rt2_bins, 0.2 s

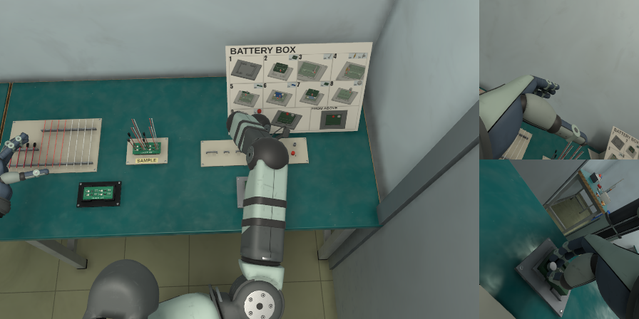R 412 -377 42, 0 0 -100, -98 21 0, 13, tips 9 26 104, 20 51 105, 4 52 105, -8 36 46. L 525 148 388, 29 -95 -9, -95 -28 -13, 81, tips 13 10 103, 18 -89 104, 3 -89 105, -11 -90 102. Base. Camera -4 -146 1279, 38 -14 -92, -33 -94 0

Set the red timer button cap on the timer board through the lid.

0 128 128 129 128 128 128 213 128 128 128 128 128 128 128 128 128 128 128 128 128 128 128 128 128 128 0 128 128 128 128 128 128 128 128 128 128 128 128 128 128 128
